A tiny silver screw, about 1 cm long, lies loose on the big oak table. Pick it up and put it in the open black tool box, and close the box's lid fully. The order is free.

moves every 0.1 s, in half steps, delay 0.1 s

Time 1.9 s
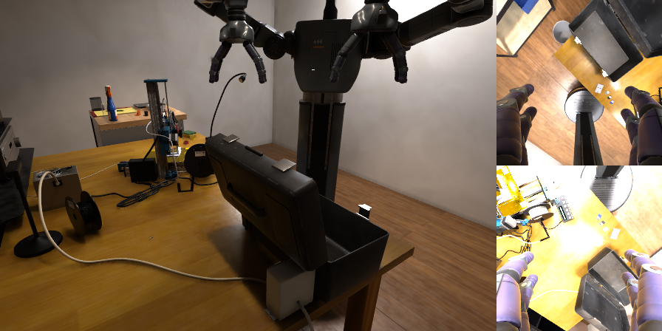C521 R490515511500600500598500478151t522413676i522587676m478587676r478413676e457440612 L581511460500600500402500521151t522588676i522412676m478412676r478588676e674462507

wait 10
Lt500502499i500498499m500498499r500502499
Lt500510494i500490495m500490495r500510495
Lt500520487i500480489m500480489r500520489
Lt500523483i500475485m500475485r500525485
Lt500518486i500480487m500480487r500520487
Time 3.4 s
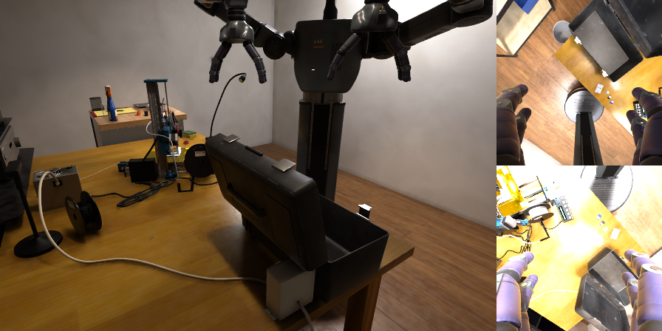C521 R490515511500600500598500478151t522413676i522587676m478587676r478413676e457440612 L581511460500600500402500521151t522606664i522396667m478396667r478604667e674462507

Lt500509492
Lt500503496i500495496m500495496
hold
Rt500501500i500499500m500499500r500501500 Lt500500499
R498506496497504498500t500509500i500491500m500491500r500509500
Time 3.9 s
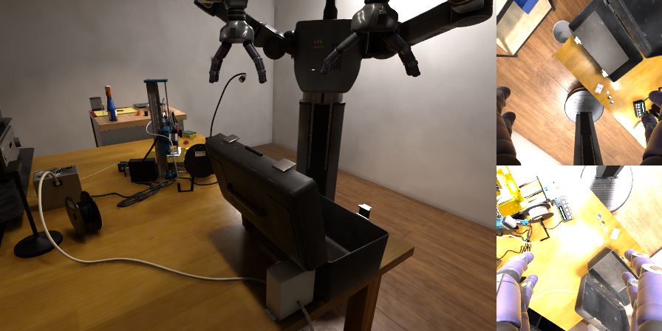C521 R490515511500600500598500478151t522413676i522587676m478587676r478413676e457440612 L581511460500600500402500521151t522614656i522384659m478384659r478616659e674462507

R496518492492510497500t500512500i500488500m500488500r500512500
R491536484487520494500t500511500i500489500m500489500r500511500
R487552477481528489500t500508499i500490499m500490499r500510499
R483560472475534483500t500505500i500489500m500489500r500511500
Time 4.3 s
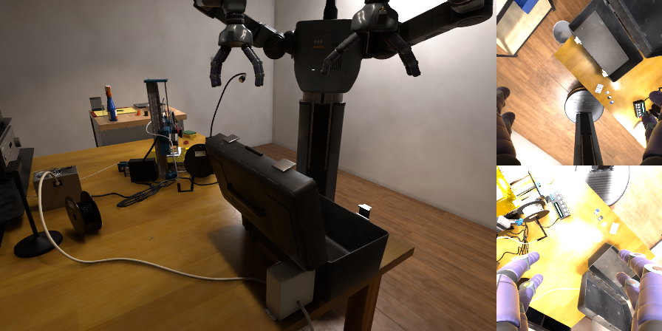C521 R488521508503600492594494468130t522425676i522575676m478575676r478425676e454446615 L581511460500600500402500521151t522614655i522384659m478384659r478616659e674462507

R482564469473538479500t500505500i500489500m500489500r500511500
R483562472475536476500t500506500i500488500m500488500r500512500
R486558474479534474500t500508500i500489500m500489500r500511500
R486556474480534472500t500508500i500489500m500489500r500511500e485570533
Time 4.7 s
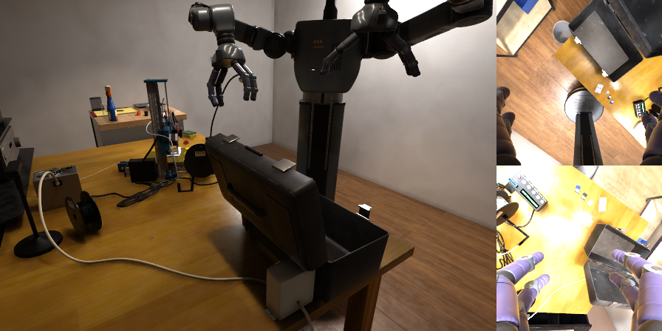C521 R485534501515595472579471446109t522432676i522561676m478561676r478439676e447464623 L580511460500600500402500522151t522614655i522384659m478384659r478616659e674462507

R485558473481534471500t500508500i500488500m500488500r500512500e494540530
R481556471481536468500t500509500i500488498m500488498r500512498
R477556470483536467500t500509500i500488493m500488493r500512493
R471556471486536467500t500509500i500488486m500488486r500512486
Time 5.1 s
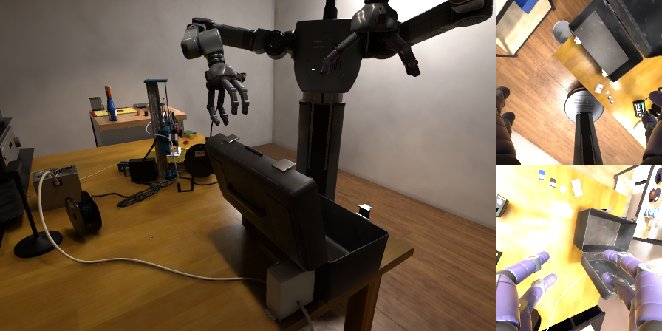C521 R481547494527584453553447434085t522443676i522547675m478547675r478453675e446471627 L581511460500600500402500521151t522614655i522384659m478384659r478616659e674462507

R468554469487538465500t500509500i500487482m500487482r500513482
R465552467487538465500t500511493i500489486m500489486r500511486
R462552467489538466500t500512488i500490493m500490493r500510493
R460552466491540467500t500512483i500491498m500491498r500509498
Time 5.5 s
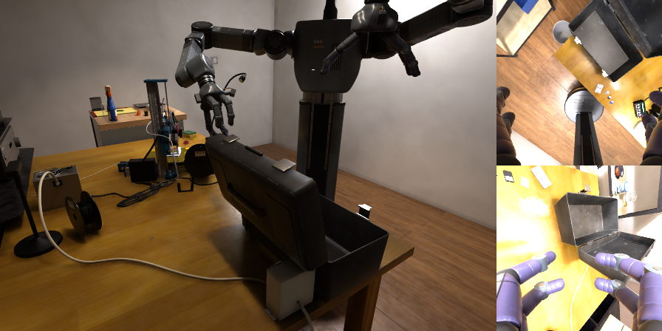C521 R475559486533571438516431429056t522456673i522531657m478531657r478469657e445478627 L580511460500600500402500522151t522614655i522384659m478384659r478616659e674462507

R457552464491540467500t500512486i500489500m500489500r500511500
R452550461492542468500t500510491i500495500m500495500r500505500
R448550458494542469500t500508497i500495500m500495500r500505500
R448550458494542469500t500506499
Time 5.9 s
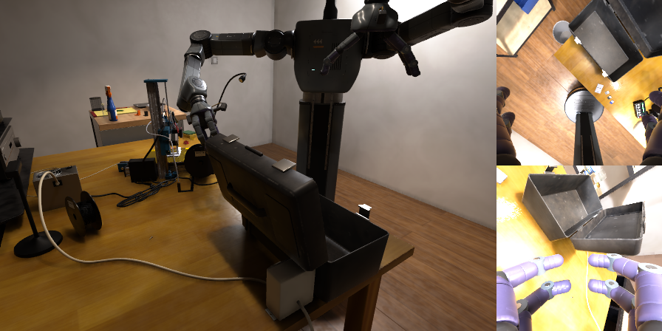C521 R465569477528560425477428434032t522470656i522522656m478522656r478478656e444490624 L580511460500600500402500522151t522614655i522384659m478384659r478616659e674462507

R447548457494544469500t500505500
R444550455496546471500t500507500
R442550454497546472500t500504499i500495498m500495498r500505498
R440548453499544473500t500502500i500499500m500499500r500501500
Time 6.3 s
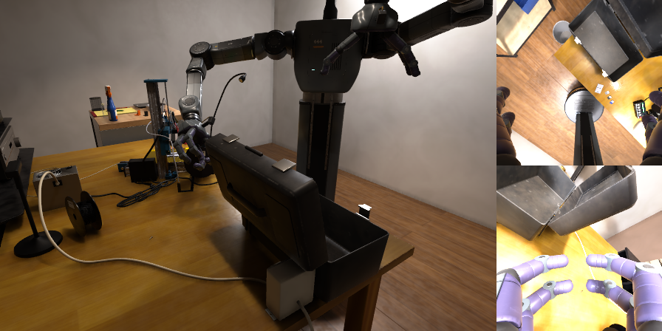C521 R453581468516552416441437450022t522478656i522519656m478519656r478481656e445505620 L581511460500600500402500521151t522614655i522384659m478384659r478616659e674462507

R439546452501546474500t500502498i500496498m500496498r500504498
R440546450502546472500t500502501i500502501m500502501r500498501
R441546451502546472500
R443546452503546473500t500501501
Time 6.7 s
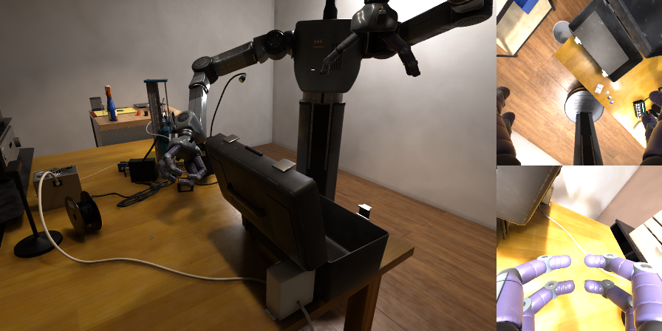C521 R440592457499551414416453473017t522480656i522517655m478517655r478483655e449520612 L580511460500600500402500522151t522614655i522384659m478384659r478616659e674462507

R445546453506546473500
R447544453509546472500
R449544454512544472500
R454546457515544474500
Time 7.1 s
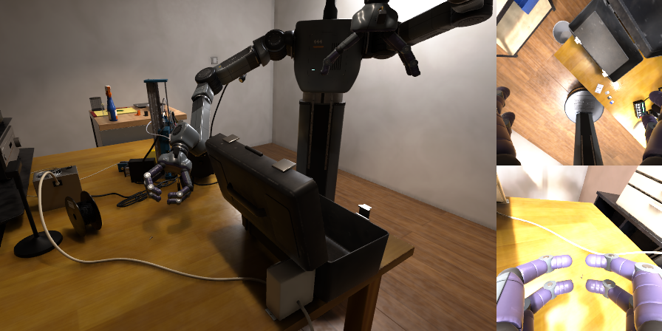C521 R428603446483558420403474502019t522481656i522519656m478519656r478481656e455529597 L580511460500600500402500521151t522614655i522384659m478384659r478616659e674462507

R460544459518542473500
R468542462519540472500
R473538468521536473500
R483532474520528477500
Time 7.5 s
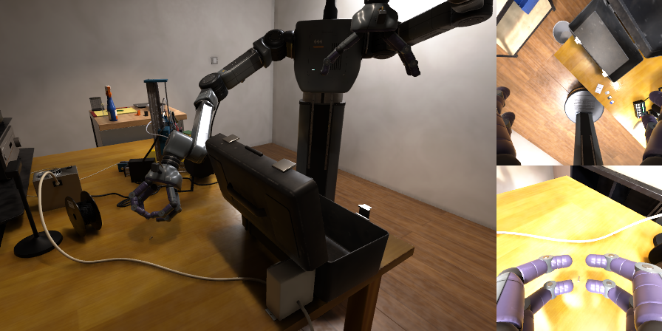C521 R421614437475572435405493529019t522481656i522519656m478519656r478481656e463532577 L580511460500600500402500521151t522614655i522384659m478384659r478616659e674462507

R488522482516520484500
R491514492511514491500
hold
hold
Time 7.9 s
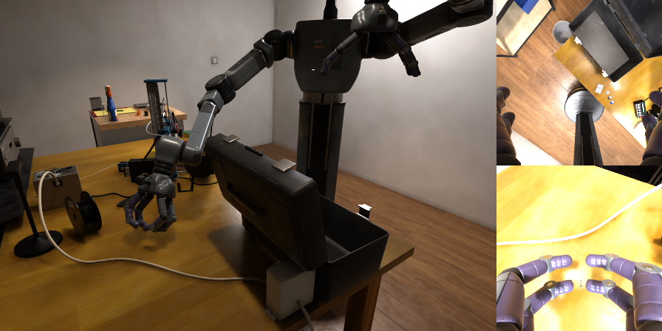C521 R419618434476581446409500541019t522481656i522519656m478519656r478481656e470531567 L581511460500600500402500521151t522614655i522384659m478384659r478616659e674462507

R499500502500500500500
hold
hold
R502510501
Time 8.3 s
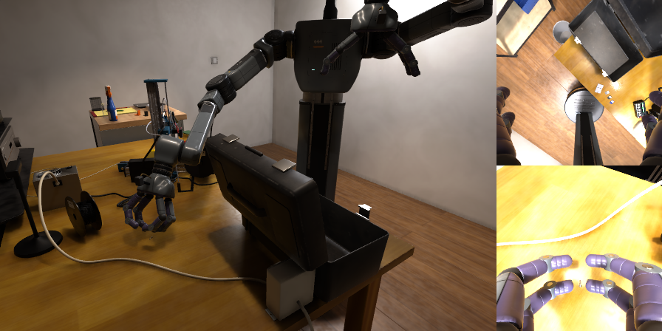C521 R418618434476581446409500541019t522481656i522519656m478519656r478481656e470531567 L580511460500600500402500521151t522614655i522384659m478384659r478616659e674462507

R501522503
R501528503
R498526503
R501522503e508502491
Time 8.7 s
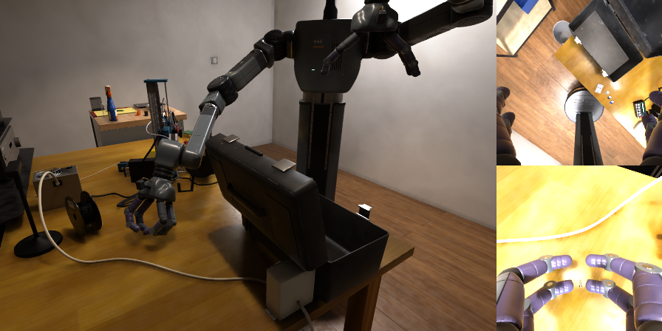C521 R419623435476581446409500541019t522481656i522519656m478519656r478481656e473533565 L580511460500600500402500521151t522614655i522384659m478384659r478616659e674462507

R500518500e507498490
Re506500492
R499506502
Rr500499501
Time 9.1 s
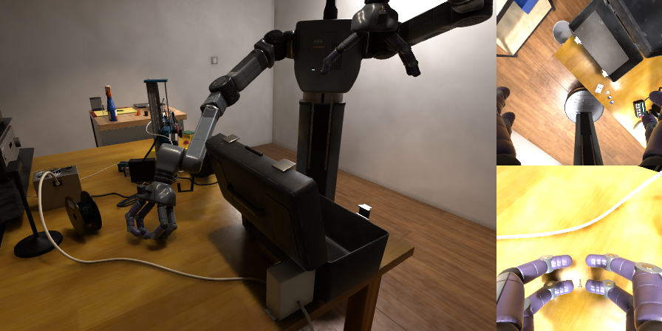C521 R419626435476581446409500541019t522481656i522519656m478519655r478481655e473533563 L581511460500600500402500522151t522614655i522384659m478384659r478616659e674462507

Rt500505500i500496500m500497501r500503501
Rt500506500i500495500m500496501r500504501
Ri500495500
Rt500504500i500495500m500495500r500505500
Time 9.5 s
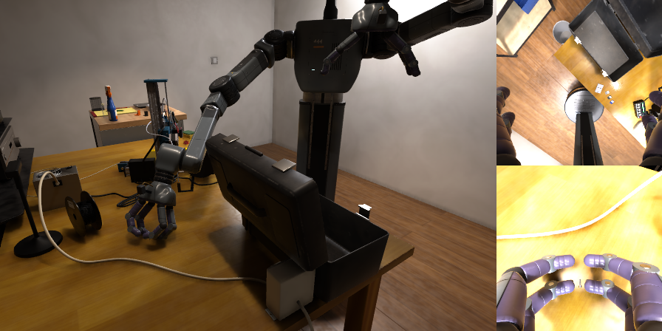C521 R418626435476581446409500541009t522486656i522515656m478516656r478484656e473533563 L581511460500600500402500521151t522614655i522384659m478384659r478616659e674462507

Rt500503500i500495500m500495500r500505500
Rt500503500i500495500m500495500
Rt500504500i500495500m500496501r500504501
Rt500504500i500495500m500496501r500504501
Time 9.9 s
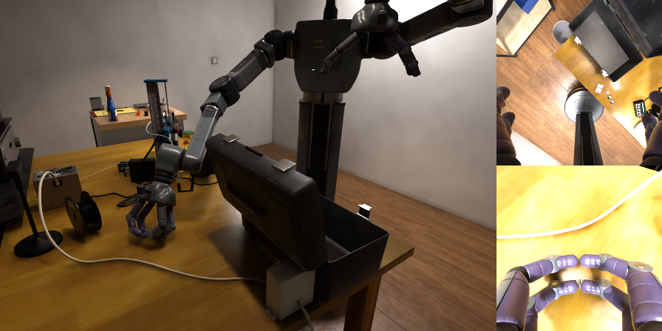C521 R418626435476581447409500541000t522490656i522509656m478511655r478489655e473533563 L581511460500600500402500521151t522614655i522384659m478384659r478616659e674462507

Rt500504500m500496501r500504501
R500500500t500500499i500499499m500499500r500502500
R500492500t500501498i500496497m500498498r500502498
R500486500r500502498
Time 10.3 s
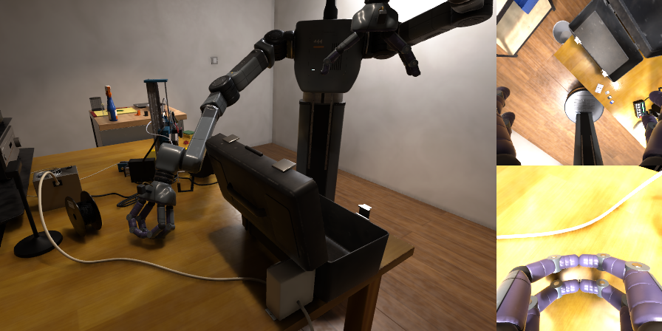C521 R419625435476581447409500541000t522491656i522508656m478509656r478491656e473533564 L580511460500600500402500521151t522614655i522384659m478384659r478616659e674462507

R499482502t500502499i500496498m500497498r500503498
R500480500
R500482500
R500482500t500502499
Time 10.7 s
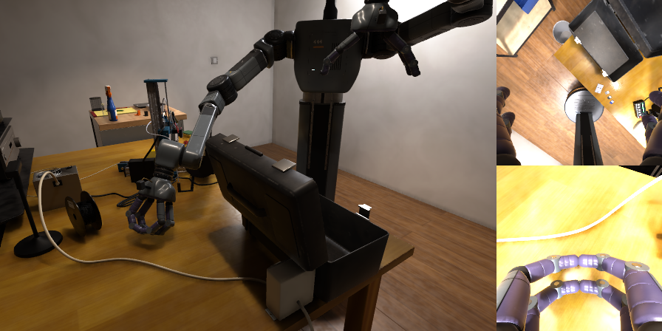C521 R418621435476581446409500541000t522491656i522507656m478509655r478491655e470532566 L581511460500600500402500522151t522614655i522384659m478384659r478616659e674462507

R500484500
hold
hold
hold
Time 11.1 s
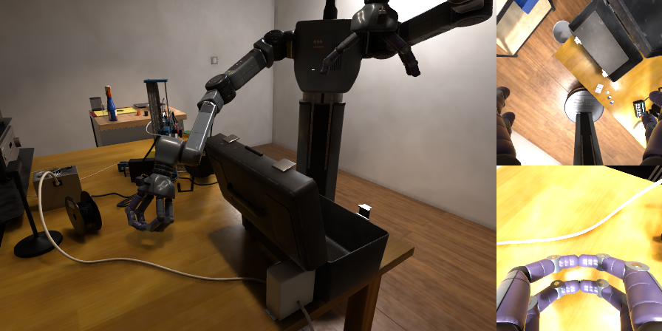C521 R418619435476581446409500541000t522492656i522507656m478509655r478491655e469531567 L581511460500600500402500521151t522614655i522384659m478384659r478616659e674462507

hold
R500480500500496500500i500497499 L495514497496506502500
R502456501503490499500t500501499 L488532492493512507500
R503428502503484499500i500498498 L481550485488518511500
R509404501503478499500e458458527 L476562479484524513500
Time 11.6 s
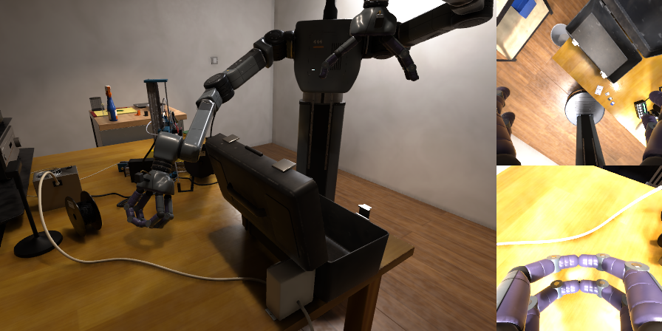C521 R419613435478581446407500537000t522491656i522507656m478509655r478491655e465528571 L578516458496600496404498528151t522614655i522384659m478384659r478616659e676465507

R512388503504474501500e456450526 L474568478483526515500
R517384504506470502500i500498499e463450523 L472570477482526517500
R524382507506468502500 L473572475480526515500
R532382507506468502500 L473572475480526515500
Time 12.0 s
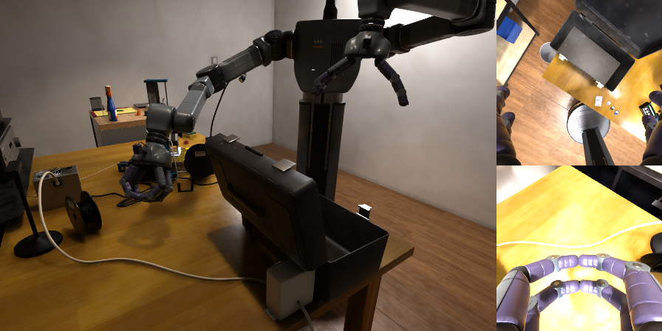C521 R422588436488583445401497517000t522491656i522507655m478509655r478491655e456517577 L572531453484598485412493547151t522614655i522384659m478384659r478616659e679473506

R538386508506468502500 L473572475483526515500
R545388508506468502500 L475572473483526515500
R554390510505466503500e486462507 L473574475481526514500
R561396510504466505500e488464504 L474574478481524514500
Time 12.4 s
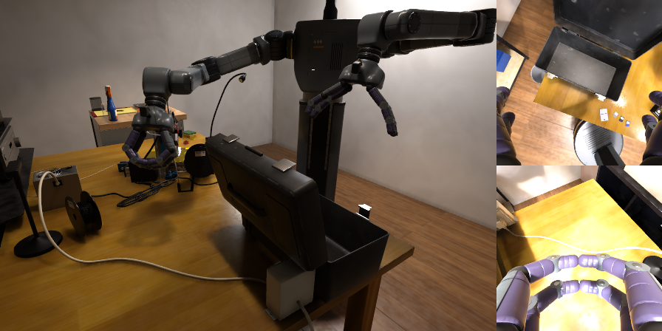C521 R431563438499584446400494493000t522491656i522507656m478509655r478491655e452509580 L565547447470593478424491565151t522614655i522384659m478384659r478616659e681482506

R571402509504466505500e493470500 L476574479481524514500
R579410507504464505500 L476574479481524514500
R589420504504464505500 L475574481481522514500
R599430504501464506500 L475572481481522514500e499538502
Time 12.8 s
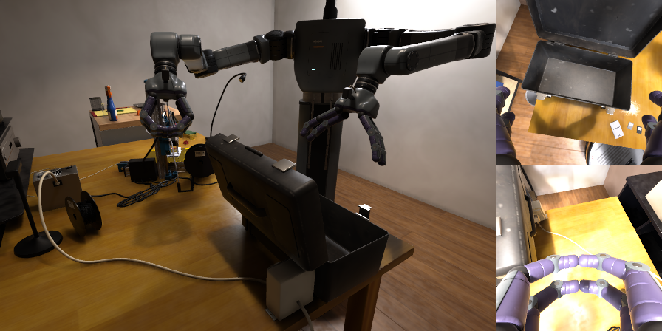C521 R448542440509586449406490467000t522491656i522507656m478509655r478491655e451504579 L559564442457586472439495579151t522614655i522384659m478384659r478616659e681492506

R605444501501464506500 L478558486482518512500e501530503
R611456500501464506500 L485538490486510510500e501526503
R616474496500464507500 L493520496492504504500e499518502
R618488492500466507500 Le503504502
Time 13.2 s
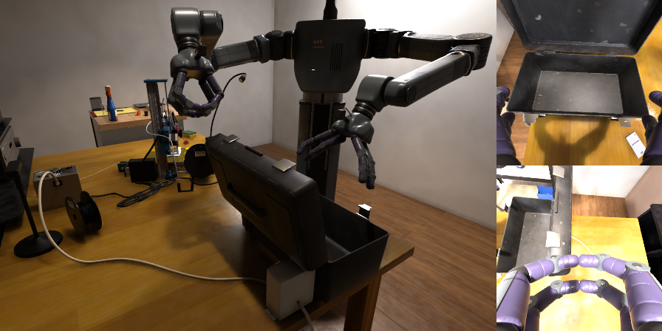C521 R472531440517586453420485443000t522491656i522507656m478509655r478491655e453503575 L554575439448579469448500585151t522614656i522384659m478384659r478616659e681498506

R618508490500468507500
R617522487500468507500e524510461
R611540485501470506500e527512460
R605550484501470506500e531516458
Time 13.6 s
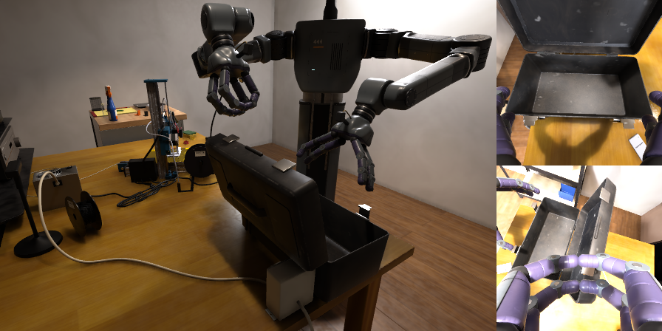C521 R498534438523588458437480424000t522491656i522507656m478509655r478491655e458505566 L554575439448579468448500586151t522614656i522384659m478384659r478616659e681497506

R597566485503470507500
R588576484504470508500
R578586485507470507500
R568594488510472507500
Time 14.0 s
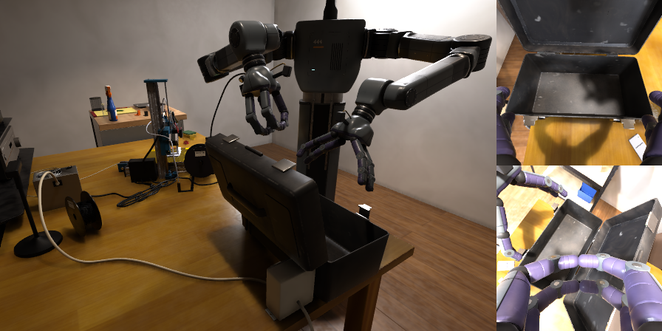C521 R519549434527590467458480411000t522491656i522507656m478509655r478491655e467510555 L554575439448579468448500585151t522614656i522384659m478384659r478616659e681497506

R553598492512472508500
R539592495512474508500e544512462
R526570498511480505500
R516546498508486503500
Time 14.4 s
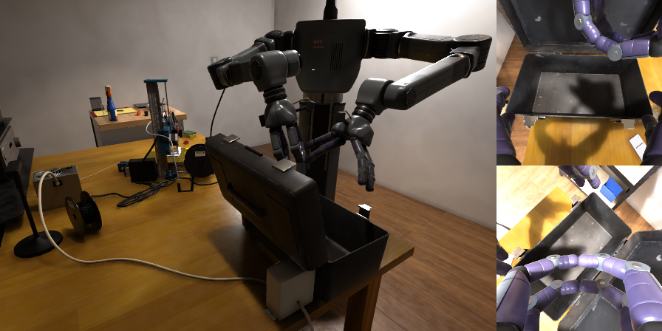C521 R530570433527594482478487403000t522491656i522507656m478509655r478491655e477514547 L554575439448579468448500585151t522614656i522384659m478384659r478616659e681497506

R506524502
hold
R499498502 L499498502
hold
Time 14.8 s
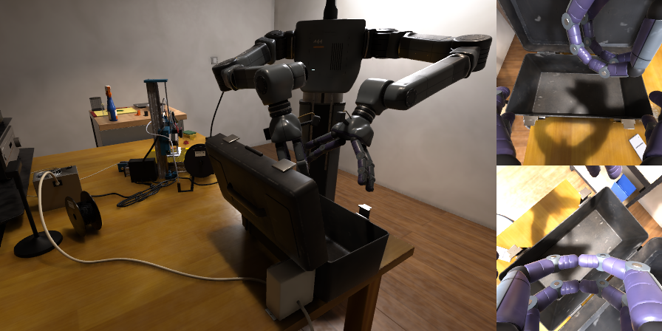C521 R532575433527595485483490402000t522491656i522507656m478509655r478491655e479515546 L554575439448579468448500585151t522614656i522384659m478384659r478616659e681497506

hold
R502518494
R505538489
R508564484
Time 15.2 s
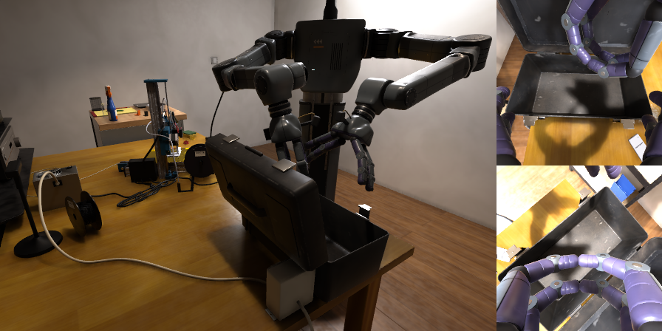C521 R532578432527595485483490402000t522491656i522507656m478509655r478491655e481516545 L554575439448579468448500585151t522614656i522384659m478384659r478616659e681497506

R509584482 L498502499
R508594491 L492508494
R506592499 L485516490
R503590507e517526499 L481520489
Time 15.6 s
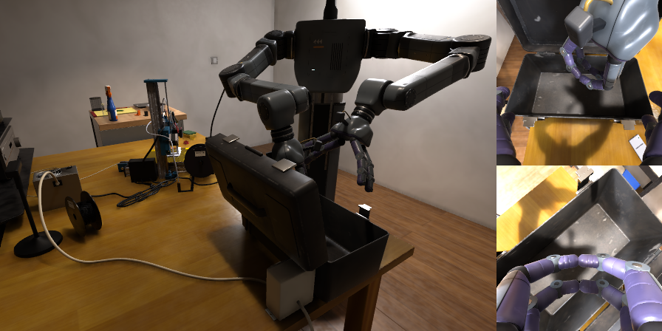C521 R534596430527595486483490402000t522491656i522507656m478509655r478491655e488523543 L553576438448579468448500586151t522614656i522384659m478384659r478616659e679498506

R501584510 L479522491
R496574509 L484524492
R493564507 L490524493
R492554504 L495522497
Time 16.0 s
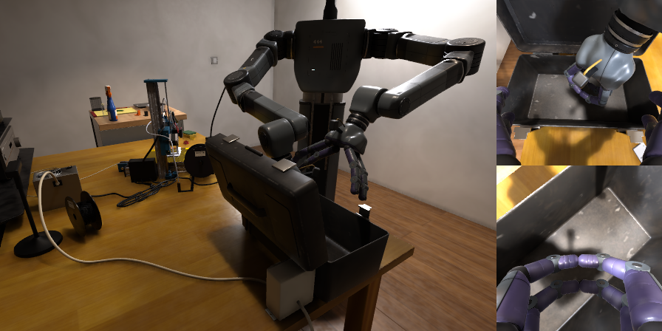C521 R533614431527595485483490402000t522491656i522507656m478509655r478491655e491528544 L549581436448579468448500586151t522614656i522384659m478384659r478616659e674501504

R492548502 L498522499
R492538502 L499524502
R497528501t500501499i500498499r500502499 L502524501
R498514499t500496500i500503500m500502500r500498500 L502522501
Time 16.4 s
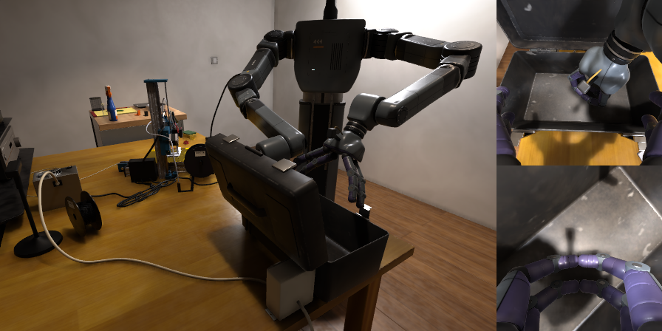C521 R532624432528595485483490402000t522491656i522507656m478509655r478491655e495531544 L548587436448579468448500586151t522614656i522384659m478384659r478616659e673504504

R500504500t500489500i500512500m500510500r500490500 L500518500
Rt500484502i500517500m500515500r500485500 L500510500
R499500502t500487501
R497504501t500493500
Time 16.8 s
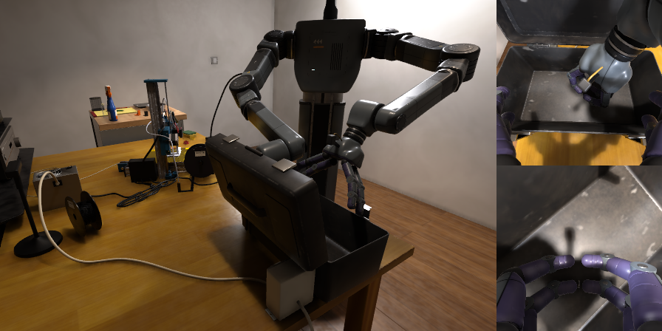C521 R532625432527595485483489402021t522479657i522519656m478519655r478481655e495531544 L548590436448579468448500586151t522614656i522384659m478384659r478616659e672505504

R495508497t500499499
R495510497 L500500500
R495510497 L502500501
R494514498i500499500r500499501 L508502506
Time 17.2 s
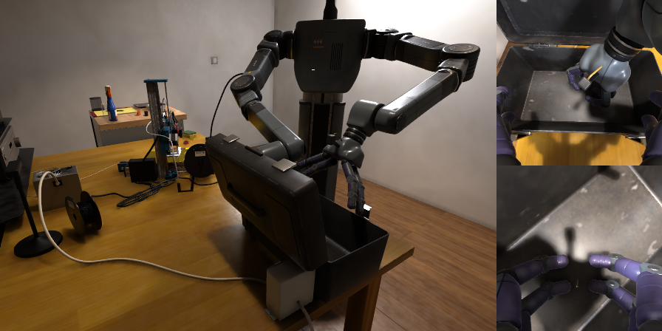C521 R531626431527595485482490402030t522475656i522525656m478524655r478477654e497531543 L549590436448579468448500585151t522614656i522384659m478384659r478616659e672505504

R492516497r500499502 L517502511
Rr500498503 L519504511
Rr500498504 L519504508
Rm500501501r500498505 L521506509
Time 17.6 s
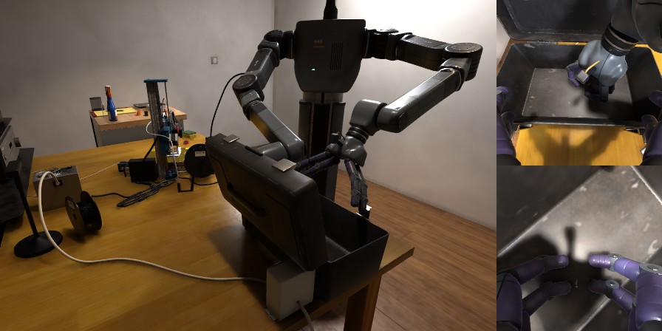C521 R531627431527595485482490402029t522476656i522524656m478523655r478477653e498531542 L552589438447578468449501586151t522614656i522384659m478385659r478616659e676504506

L525510512r500501499
Rr500498506 L530514516
L533518515m500498498r500503497
R491516499m500502500r500497506 L527522513504502498500r500504497
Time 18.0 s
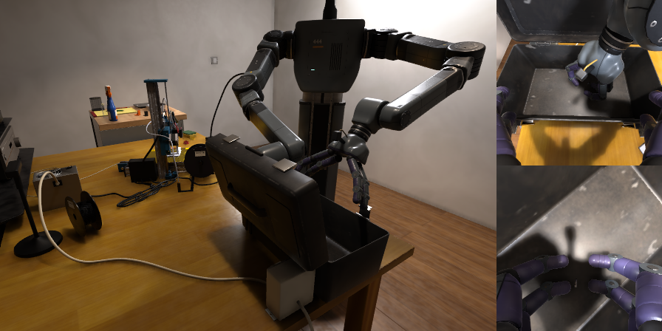C521 R531627431526595485483490402029t522476656i522524656m478523656r478477654e499531542 L554588439447578467447500585151t522614655i522384659m478384658r478614660e680503507

Rm500502500r500496506
R496516499m500502500r500495506 L506520502
Rm500501500r500494506 Lr500501499
Rm500500499r500493506
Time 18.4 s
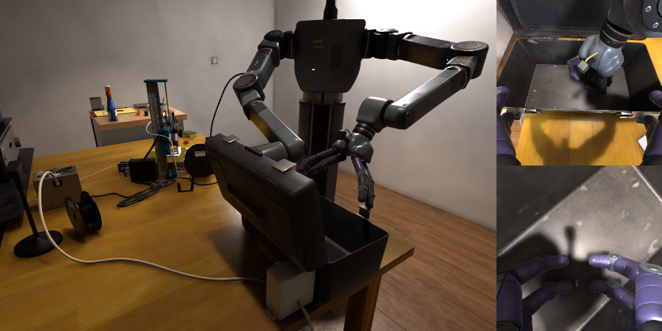C521 R530627431526595485483490402029t522476656i522524656m478525656r478479655e499531542 L557588441447578468448500586151t522614655i522384659m478384658r478617658e681503508

Rm500499500r500491507
hold
Rr500489507
L504520501
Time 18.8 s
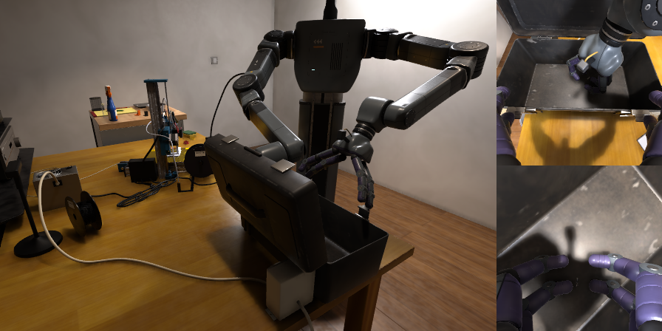C521 R530626430526595485483490402029t522476656i522524656m478524656r478480655e499531542 L557588441447578468449500586151t522614655i522384659m478384658r478617658e681503508

Rr500488507 Lr500500499
Rr500487507 Lr500499500
Rr500486507
Rr500485508
Rr500485508
Rr500484508
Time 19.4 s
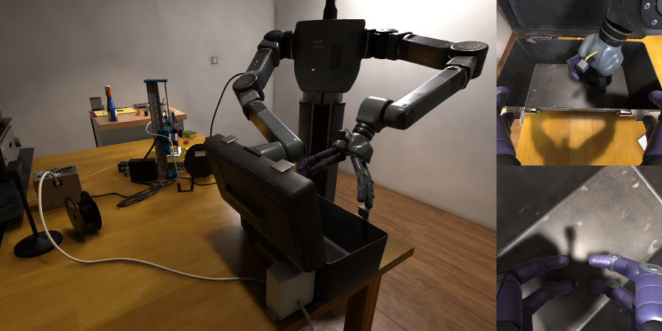C521 R530626430526595485483490402029t522476656i522524656m478524656r478479655e499531542 L556588441447579468449500586151t522614655i522384659m478384658r478616658e681503508

Rr500484508
Rr500483507
hold
Rr500484507
hold
Rr500485507
hold
Rr500486507
Lm500501500
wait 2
Rr500487507
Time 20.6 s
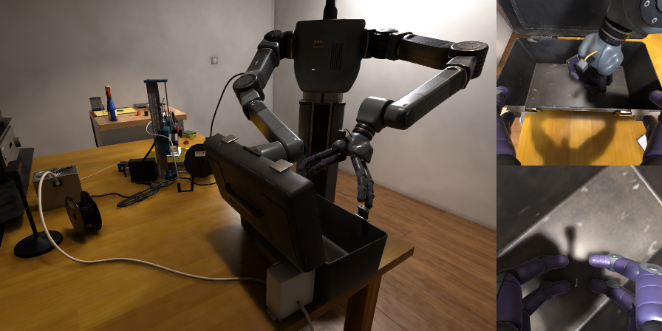C521 R530626430526595485483490402029t522476656i522524656m478524656r478475656e499530542 L556588441447579468449500586151t522614655i522384659m478384659r478616658e681503508

hold
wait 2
Rr500488508
Lm500499500
hold
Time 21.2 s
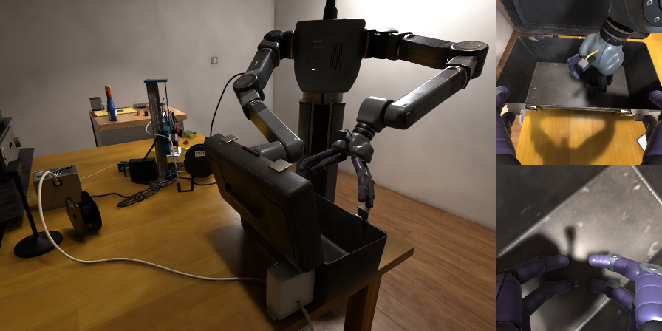C521 R530626430526595486483490402029t522476656i522524656m478524656r478475656e499530542 L557588441447579468448499585151t522614655i522384659m478384659r478616659e681503508

L502518501498502499500
hold
L500516500m500502501
Rr500488507
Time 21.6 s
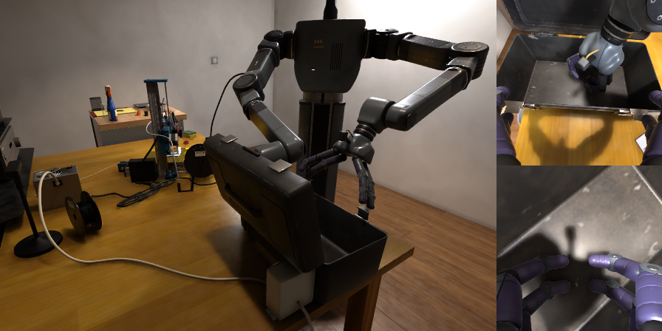C521 R530626430526595486483490402029t522476656i522524656m478524656r478476656e499530542 L557588441446579469447497585151t522614655i522384659m478382658r478615659e682504508

hold
Lm500502501r500502499
Lm500502501
Rr500487507 Lm500502501
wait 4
Rr500487506
Lr500499500
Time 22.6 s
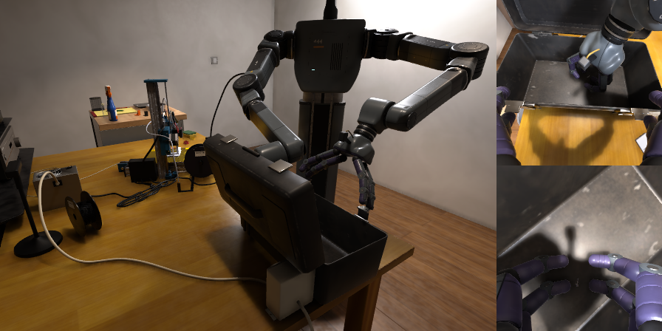C521 R529626430526595486483490402029t522476656i522524656m478524656r478476656e499530542 L557589441447579469447498585151t522614655i522384659m478385659r478618658e682504508

Lr500498501
hold
hold
Lm500500499
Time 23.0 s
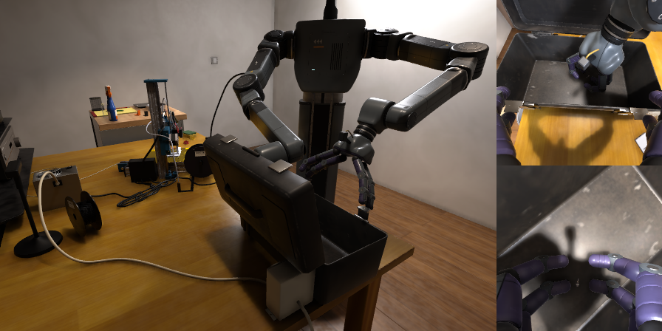C521 R530626430526595485483490402029t522476656i522524656m478524656r478476656e499530542 L557589441446579469447497585151t522614655i522384659m478385659r478616658e682504508

Rr500486506
hold
Lm500498499
Lm500497498
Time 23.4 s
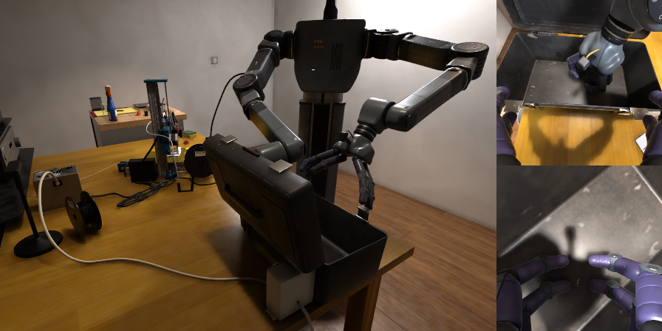C521 R530626430526595485483490402029t522476656i522524656m478524656r478476656e499530542 L557589441446579469447497585151t522614655i522384659m478386660r478616658e682504508

Lm500497498
Rr500487507
Lm500498499
hold
Lm500498499
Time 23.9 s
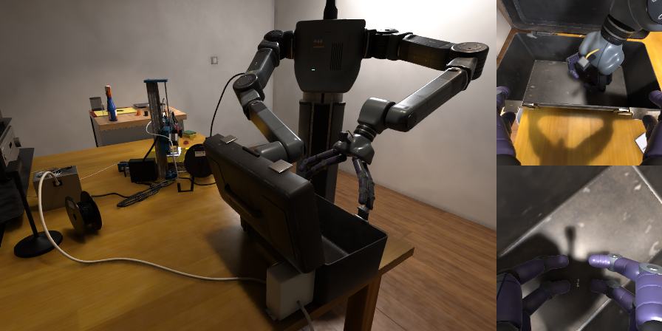C521 R530626430526595485483490402029t522476656i522524656m478524656r478476656e499530542 L557589441446579469447497585151t522614655i522384659m478384658r478616659e682504508

hold
hold
hold
Lm500501500
hold
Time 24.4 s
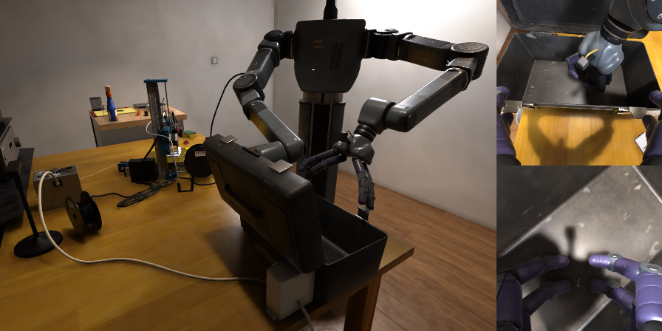C521 R530626430526595485483490402029t522476656i522524656m478524656r478476656e499530542 L557589441446579470448497585151t522614655i522384659m478382658r478616658e682504508

hold
hold
hold
Lm500499499r500498501
